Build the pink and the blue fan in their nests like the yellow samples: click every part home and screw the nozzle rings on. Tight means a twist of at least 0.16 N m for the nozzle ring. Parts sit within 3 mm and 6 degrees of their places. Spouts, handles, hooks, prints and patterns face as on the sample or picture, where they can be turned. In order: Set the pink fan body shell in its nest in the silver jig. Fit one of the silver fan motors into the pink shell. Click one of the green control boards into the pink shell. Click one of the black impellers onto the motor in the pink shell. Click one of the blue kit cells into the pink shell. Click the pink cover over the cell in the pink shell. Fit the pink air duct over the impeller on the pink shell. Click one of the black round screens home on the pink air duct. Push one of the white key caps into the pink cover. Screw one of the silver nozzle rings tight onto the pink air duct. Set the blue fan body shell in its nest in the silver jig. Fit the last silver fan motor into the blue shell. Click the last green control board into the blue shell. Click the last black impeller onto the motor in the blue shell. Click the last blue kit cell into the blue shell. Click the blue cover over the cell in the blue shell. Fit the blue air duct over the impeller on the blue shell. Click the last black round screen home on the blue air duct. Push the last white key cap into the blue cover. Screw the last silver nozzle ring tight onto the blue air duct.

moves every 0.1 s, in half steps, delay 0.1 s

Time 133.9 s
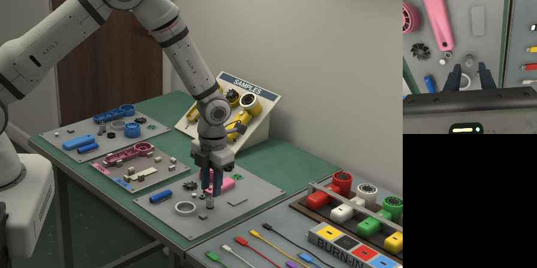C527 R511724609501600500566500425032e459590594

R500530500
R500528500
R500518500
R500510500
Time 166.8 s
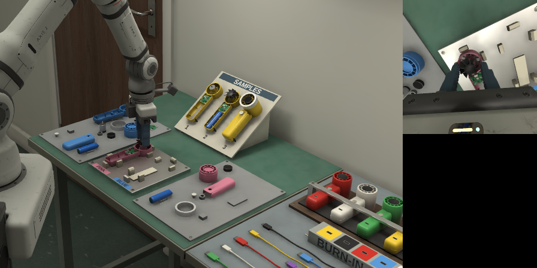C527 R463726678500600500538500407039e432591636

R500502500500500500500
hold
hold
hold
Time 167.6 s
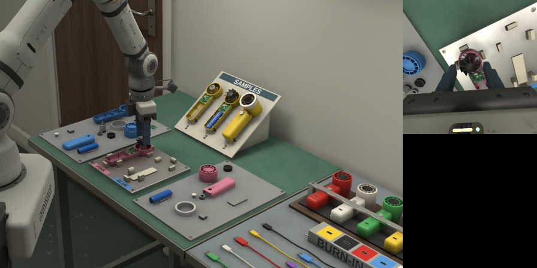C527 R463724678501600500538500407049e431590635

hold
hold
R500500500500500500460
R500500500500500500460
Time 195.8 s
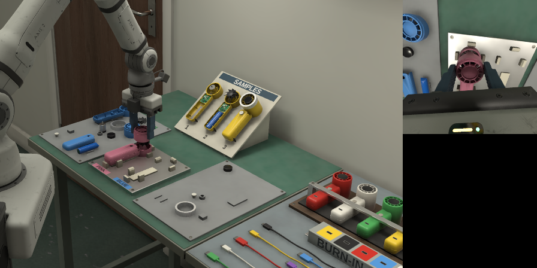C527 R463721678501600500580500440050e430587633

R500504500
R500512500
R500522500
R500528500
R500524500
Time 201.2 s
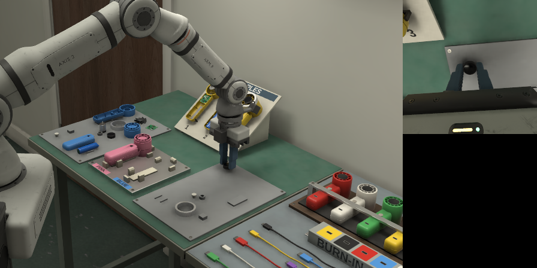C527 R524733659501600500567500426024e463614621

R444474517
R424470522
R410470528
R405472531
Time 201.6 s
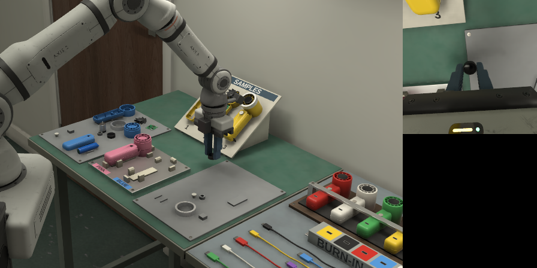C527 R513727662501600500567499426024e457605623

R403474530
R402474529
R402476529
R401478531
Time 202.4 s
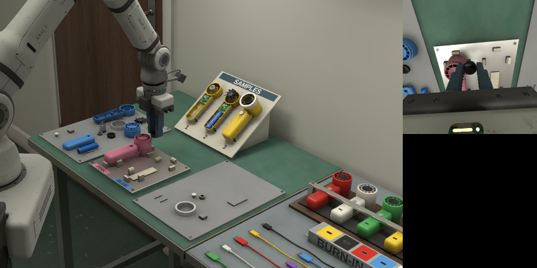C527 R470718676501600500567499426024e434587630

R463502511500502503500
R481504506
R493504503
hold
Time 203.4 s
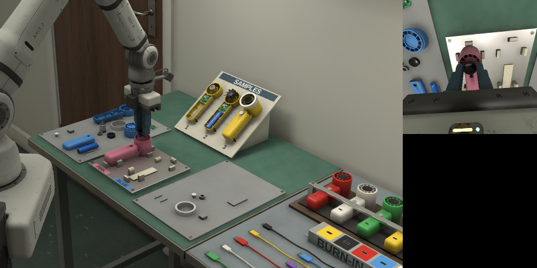C527 R463718678500600500566500425024e429586632

R502512501
R500508500
R501506498
hold
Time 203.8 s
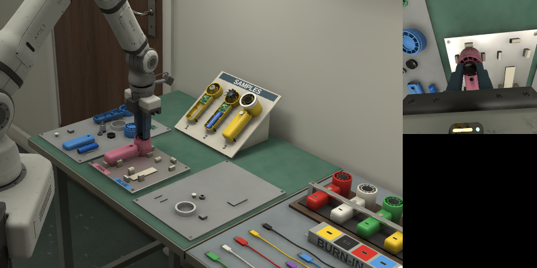C527 R463721678500600500566500425024e430588634

hold
hold
R500502500500500500511
hold
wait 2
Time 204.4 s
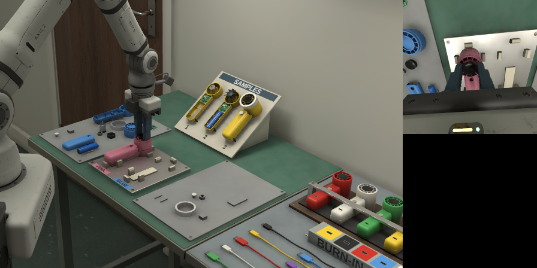C527 R463722678500600501566500425032e430588634

hold
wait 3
R498492499
R498484499
R500484500
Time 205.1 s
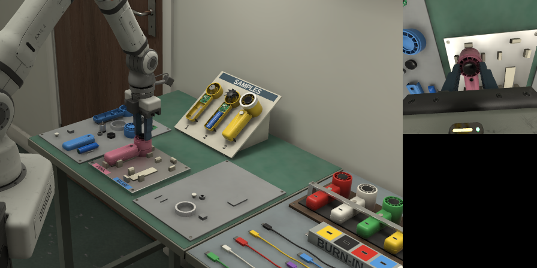C527 R463722678500600501566500425035e430588633

R500490500
hold
hold
R500500500500500500465
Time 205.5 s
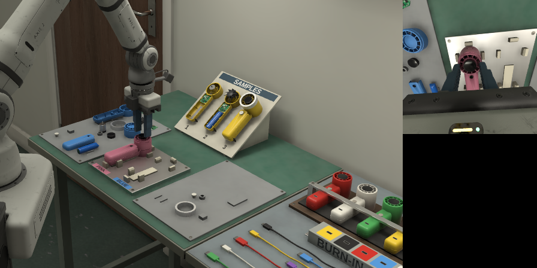C527 R463719678500600501566500425035e429587632

hold
hold
hold
hold
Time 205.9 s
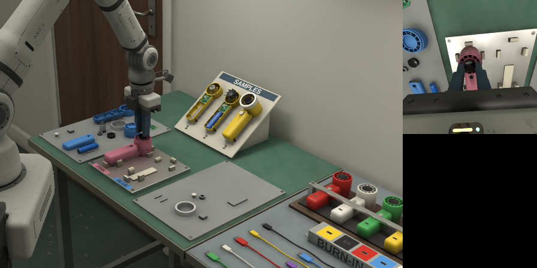C527 R463719678500600501566500425015e429587633

hold
hold
hold
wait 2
R501504498
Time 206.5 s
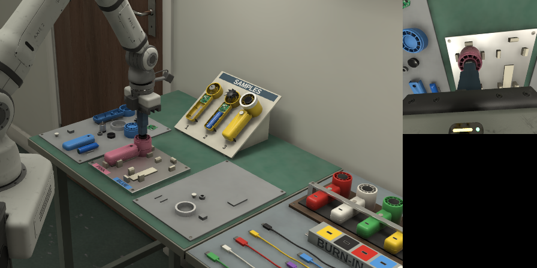C527 R463719678500600501566500425000e429587633

R501510498
R500516500
R500518500
R500524500
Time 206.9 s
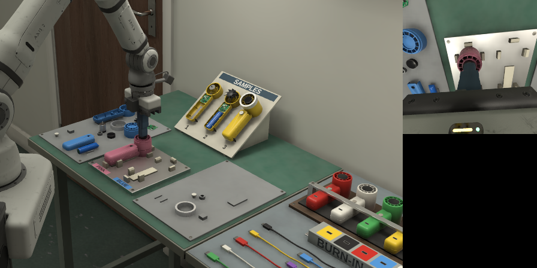C527 R463720678500600501566500425000e430587633

R500532500
R498532499
hold
hold
R498508499
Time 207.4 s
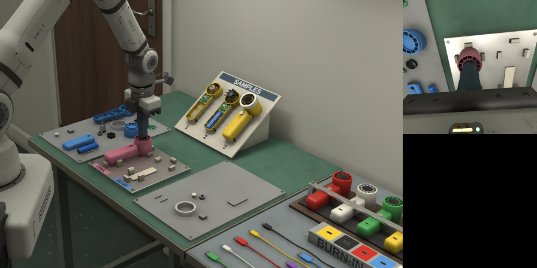C527 R463721678500600501566501425000e430588634

R500490497
R509482484
R521476466501500498525
R538486441
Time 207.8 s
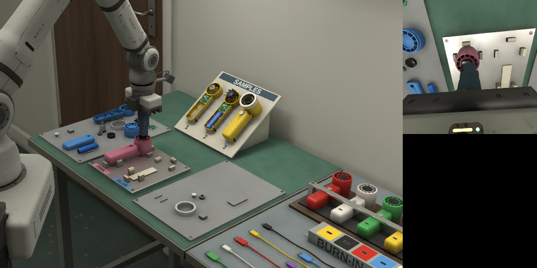C527 R464719676500600501566500425000e430587632

R553498425
R558508414
R560512410
R560516410
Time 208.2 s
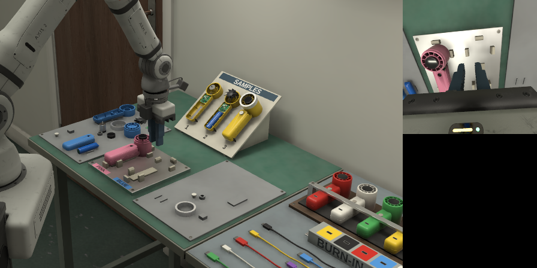C527 R475719660500600501566501425023e436584624

R560520410
R560522410
R560522410
R559524412498500499500
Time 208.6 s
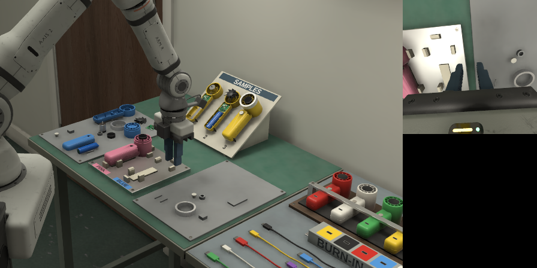C527 R486722643500600501566501425025e445585614

R556528417
R545526432
R534522448
R522518469
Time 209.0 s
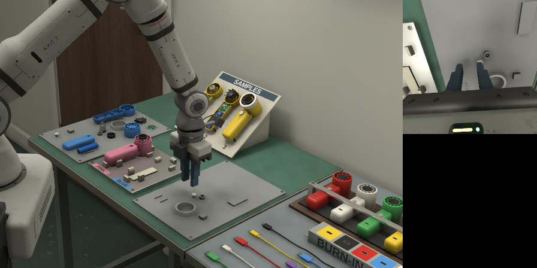C527 R498728624500600501566500425025e455589605

R511512484
R503508495
hold
R500500500
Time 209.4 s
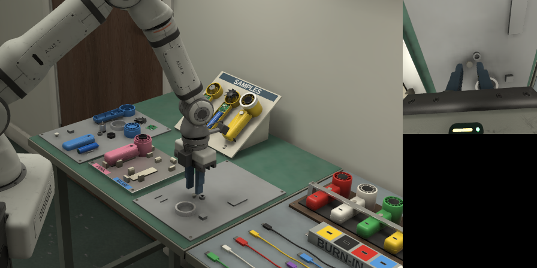C527 R500731621501600500566500425025e458591603

hold
R500500500
R500510500
R499518502
R500518500
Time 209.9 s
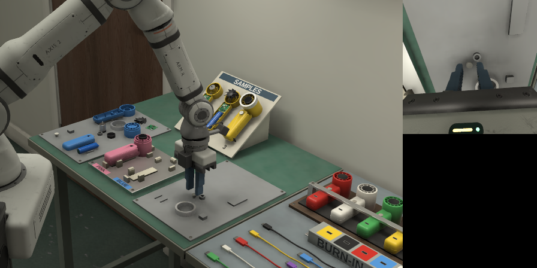C527 R501731621501600500566500425025e458592603

R500510500
R500506500
R500504500
hold
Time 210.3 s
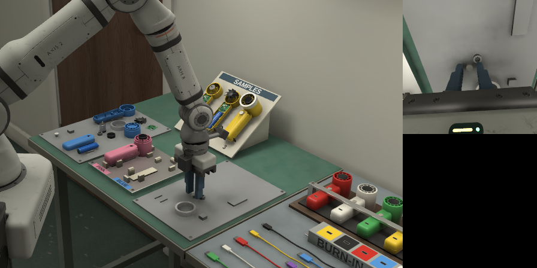C527 R500734621501600500566500425025e459594604

hold
R500500500500500500475
hold
hold
hold
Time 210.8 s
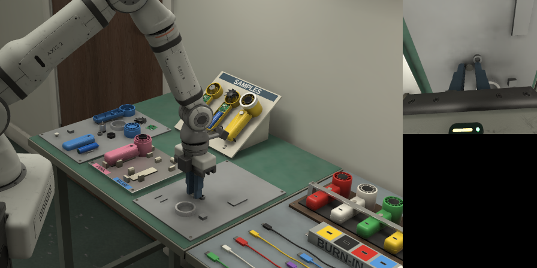C527 R500734621501600500566500425018e459594604

hold
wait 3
R500490500
R499480502
R489476512
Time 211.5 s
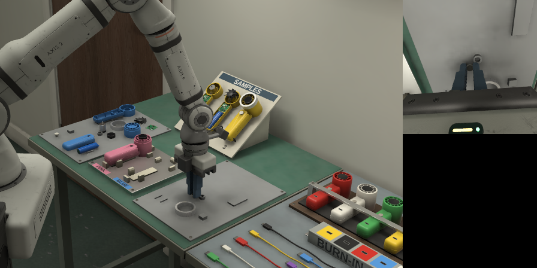C527 R500734621501600500566500425011e459594604

R474476526
R457474548
R442472562
R432474572
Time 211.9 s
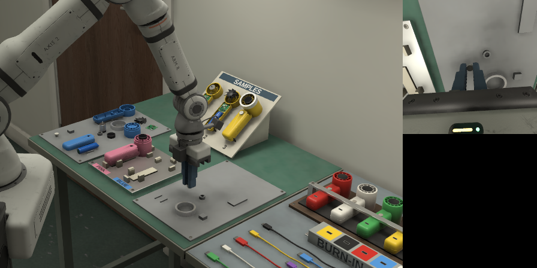C527 R497729625501600500566500425011e454589606

R429476577
R428478579
R428478579
R427480581
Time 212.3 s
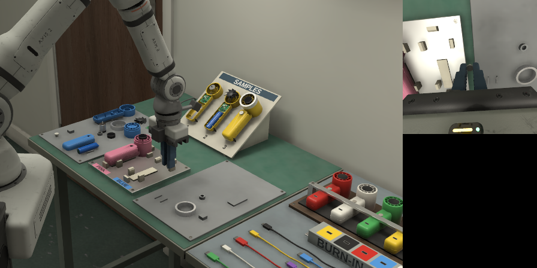C527 R481723643501600500566499425011e443584615

R427484581
R428488579
R432492577
R441500564
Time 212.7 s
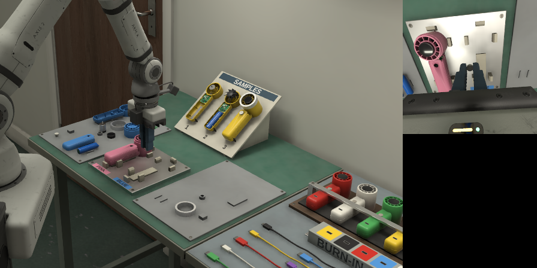C527 R467720658501600500566499425011e432582624

R456508550
R474510531
R487510515
R495508504
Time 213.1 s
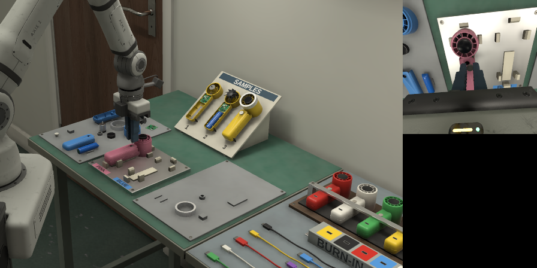C527 R456720671501600500566499425011e427583631

hold
hold
hold
R501504498
R501510498
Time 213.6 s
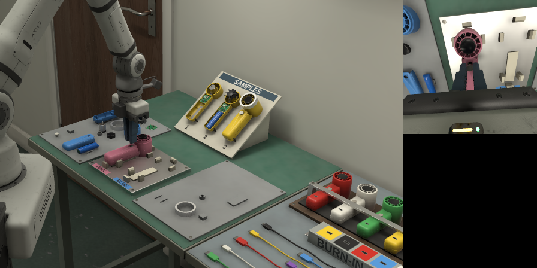C527 R455722672501600500566500425011e427584632

R500514500
R500514500
R500514500
R500514500
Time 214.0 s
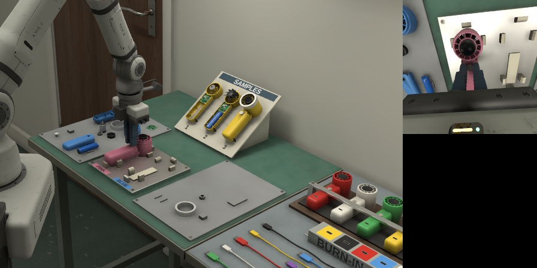C527 R455724672501600500566500425011e428586633

R500514500
R501518498
hold
hold
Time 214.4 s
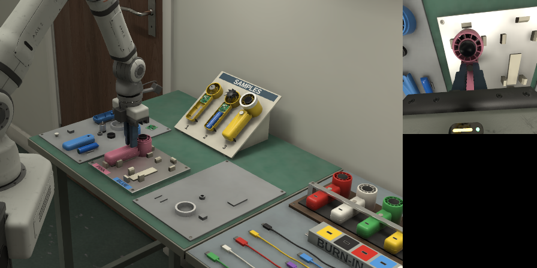C527 R455725672501600501566500425011e428587633

hold
R500508500
R500500500
hold
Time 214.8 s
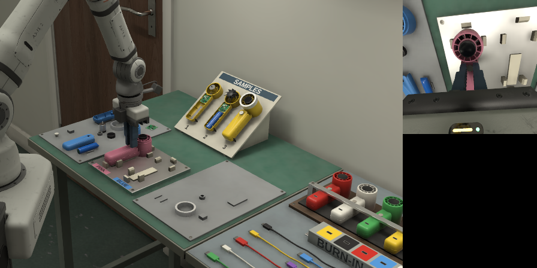C527 R455725672501600501566500425011e428587633

R501500498500500500510
R501500498500500500509
R500500500
hold
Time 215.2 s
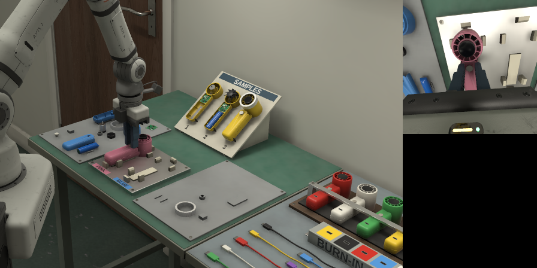C527 R455725672501600500566500425021e428587633

hold
hold
R500492500
R501486498500498500500
R506482487500494500500
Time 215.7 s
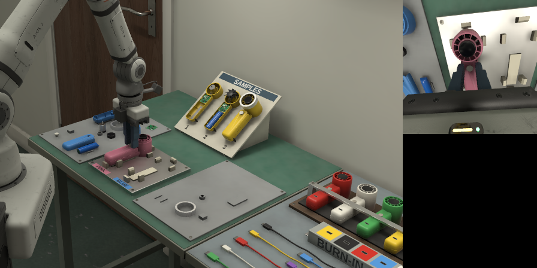C527 R455725672501600500566500425020e428586633

R517482473500490500540
R530486450500482500540
R542492429500474500540
R551498416500468500540
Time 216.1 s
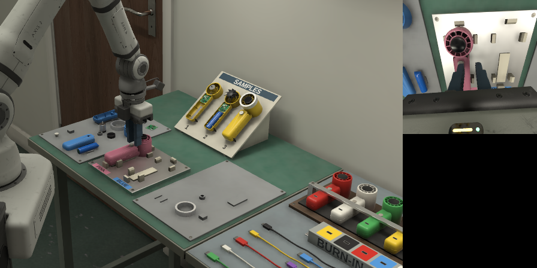C527 R458722668501600501570500429020e429583628

R555500411500466500533
R555504407500466500500
R557508408498466499500
R557510408498464499500
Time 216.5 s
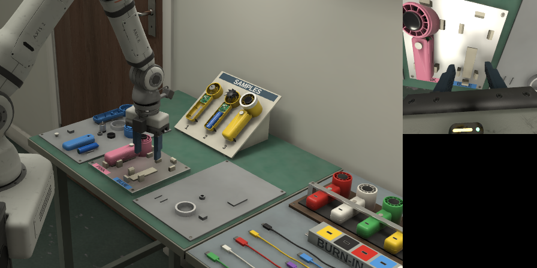C527 R470722647500600501586500450059e437581618

R556512410498464499500
R556512410498466499500
R556514410498466499500
R555516411500466500500
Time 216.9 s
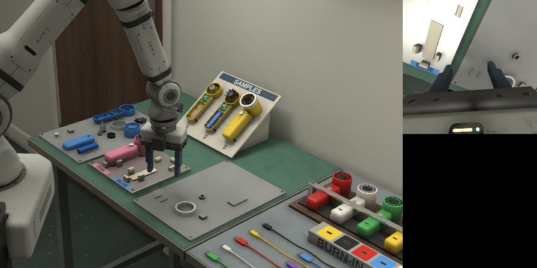C527 R480724630501600501595500470065e446582607

R551518413500466500500
R543518428498472499500
R533518445498478499500
R521514466498486499500
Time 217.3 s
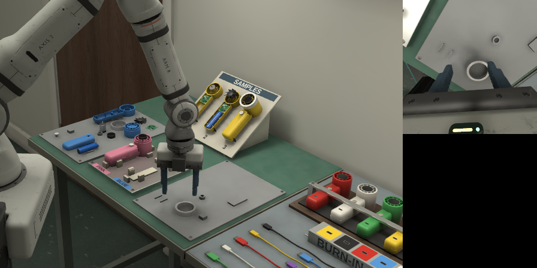C527 R492728610500600501600500496065e454585597

R513512482
R505506493500498500500
hold
hold
